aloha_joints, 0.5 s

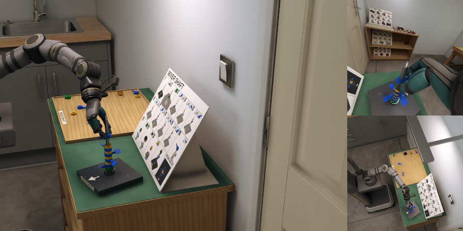R joints 0 64 -75 76 34 43 81, 447 -463 162, 39 -31 -87, -61 -79 0, 11, tips 13 22 105, 13 54 106, 6 37 57. Torso joints 507. Base. Camera 212 -1771 760, 30 87 -38, 94 -33 0
[-0.002, 1.108, -1.307, 1.321, 0.601, 0.743, 1.406, 0.14, 0.013, 0.022, 0.105, 0.013, 0.054, 0.106, 0.006, 0.037, 0.057, 0.507, 0.000, 0.000, 0.000]

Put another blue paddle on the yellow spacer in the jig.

[-0.008, 1.160, -1.297, 1.350, 0.649, 0.699, 1.405, 0.00, 0.014, 0.026, 0.104, 0.014, 0.049, 0.105, 0.006, 0.037, 0.057, 0.507, 0.000, 0.000, 0.000]
